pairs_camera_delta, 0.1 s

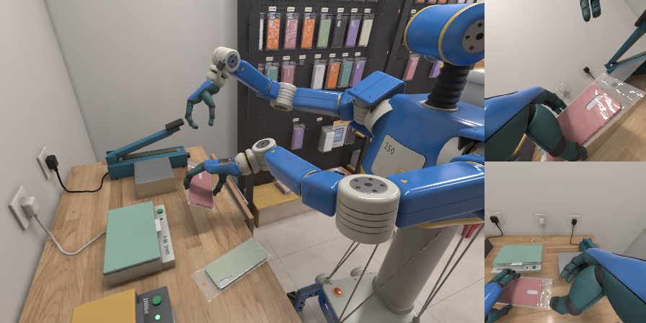R -130 -124 822, 14 99 -2, -97 14 20, 40, tips 15 19 124, 21 74 125, 4 74 125. L -122 79 760, -53 74 41, 83 35 43, 74, tips 16 -2 125, 21 -91 125, 4 -91 125. Base. Camera 567, 1 -86 -51

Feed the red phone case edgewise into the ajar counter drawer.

R: position x=+0 y=+15 z=-6 rotation rx=-0.1 ry=+0.0 rz=+0.0 thumb thumb_x=+1 thumb_y=+0 thumb_z=+0 index index_x=+0 index_y=+0 index_z=+0 middle middle_x=+0 middle_y=+0 middle_z=+0 | L: position x=+1 y=-12 z=-1 rotation rx=-1.5 ry=-2.6 rz=+10.3 grip=-15 thumb thumb_x=+1 thumb_y=-16 thumb_z=+0 index index_x=+0 index_y=+10 index_z=+0 middle middle_x=+0 middle_y=+6 middle_z=+0 | base forward=+0 left=+0 turn_left=+0.0
